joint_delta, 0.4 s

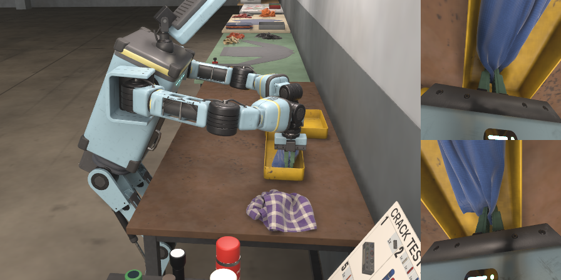R joints 111 28 -95 77 -92 82 -40, 587 -168 21, 0 0 -100, 100 0 0, 7. L joints 103 13 -80 67 76 -91 -37, 595 68 26, 1 0 -100, -100 0 -1, 7. Torso joints 416. Base. Camera 493 -1640 701, -12 92 -37, 99 12 -1

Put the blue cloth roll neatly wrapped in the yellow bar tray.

R499500500499499499500513 L500500500499500500499513
